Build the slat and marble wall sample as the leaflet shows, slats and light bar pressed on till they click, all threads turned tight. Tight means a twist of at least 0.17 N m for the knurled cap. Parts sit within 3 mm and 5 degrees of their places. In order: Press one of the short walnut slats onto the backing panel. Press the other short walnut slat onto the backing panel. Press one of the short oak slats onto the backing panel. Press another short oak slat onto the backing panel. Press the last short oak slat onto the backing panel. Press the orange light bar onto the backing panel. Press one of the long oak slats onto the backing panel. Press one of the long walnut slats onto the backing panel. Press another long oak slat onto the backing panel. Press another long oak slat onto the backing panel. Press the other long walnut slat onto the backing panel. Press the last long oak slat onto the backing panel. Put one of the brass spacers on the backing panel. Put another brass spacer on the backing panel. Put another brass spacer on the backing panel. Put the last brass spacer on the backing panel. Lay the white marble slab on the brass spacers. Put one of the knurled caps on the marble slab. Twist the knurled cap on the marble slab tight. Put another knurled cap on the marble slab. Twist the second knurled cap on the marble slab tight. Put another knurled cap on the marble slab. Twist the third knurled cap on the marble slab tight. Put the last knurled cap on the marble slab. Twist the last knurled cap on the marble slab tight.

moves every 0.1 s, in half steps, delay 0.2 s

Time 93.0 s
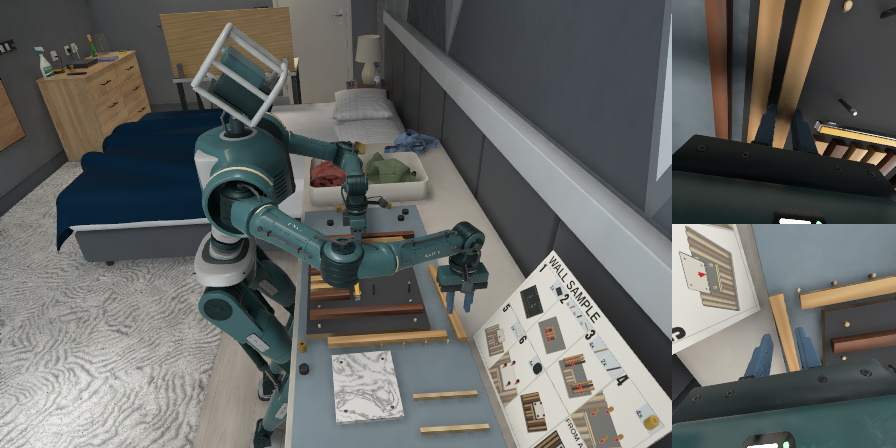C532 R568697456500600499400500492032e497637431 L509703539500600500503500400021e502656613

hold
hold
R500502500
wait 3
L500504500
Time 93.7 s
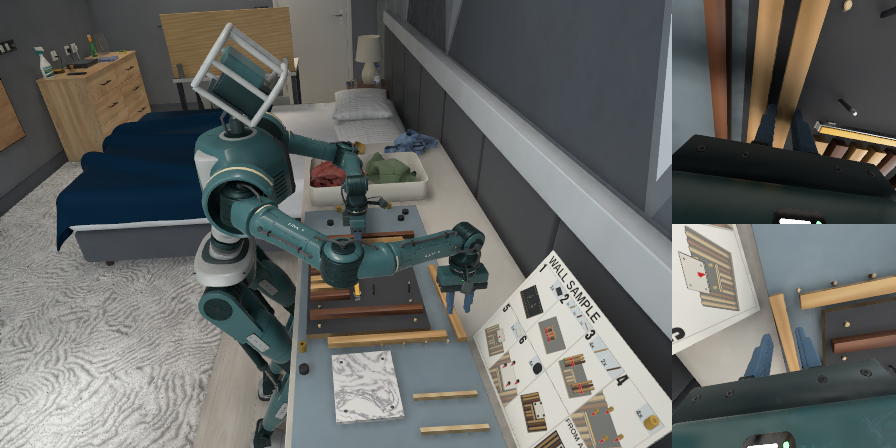C532 R568697456500600499400500492032e497637431 L509703539500600500503500400021e502656613

L500508500499498502500
L500510500
L500508500500500500500
L500508500
L500508500
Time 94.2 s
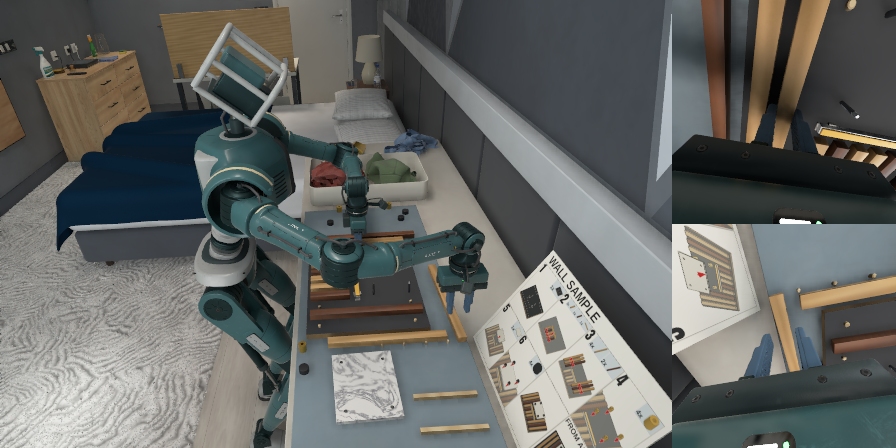C532 R568697456500600499400500492032e497637431 L509704539499600499504500400021e501657614

L500508500
hold
hold
hold
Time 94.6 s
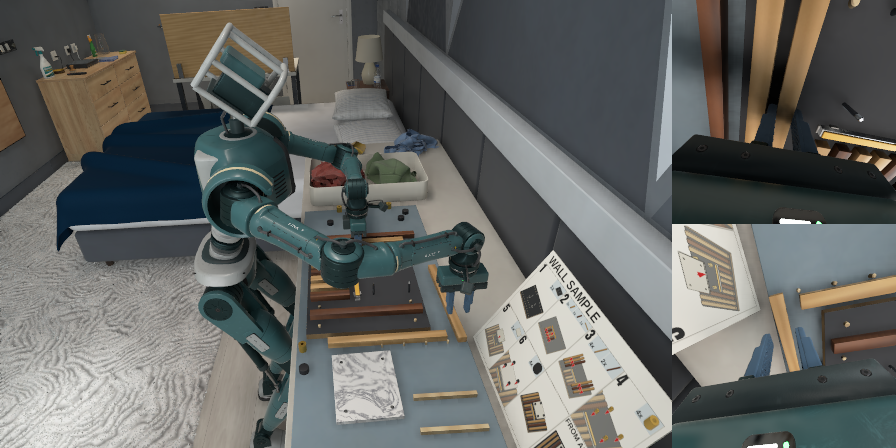C532 R568697456500600499400500492032e497637431 L509706539500600500503500400021e501657614

L500504500
L500508500
L500514500
L500520500
L500522500
L502518501
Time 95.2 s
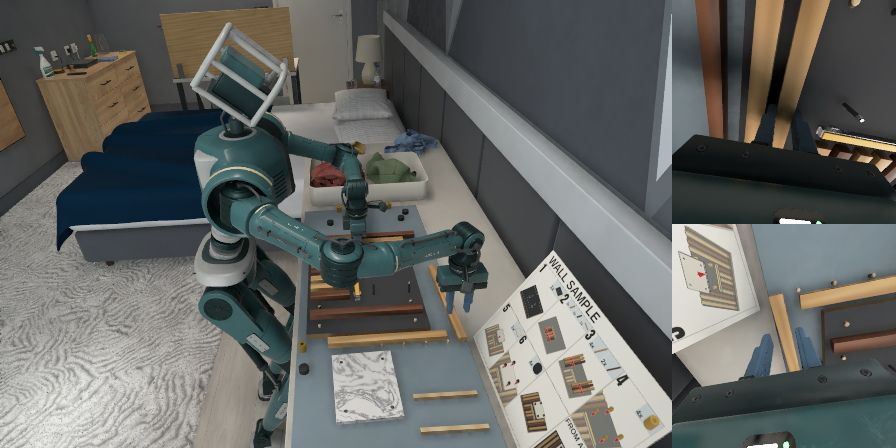C532 R568697456500600499400500492032e497637431 L509706539500600500503500400021e501657614

L502510501
L502502501
R502500501 L502496501
L502492501
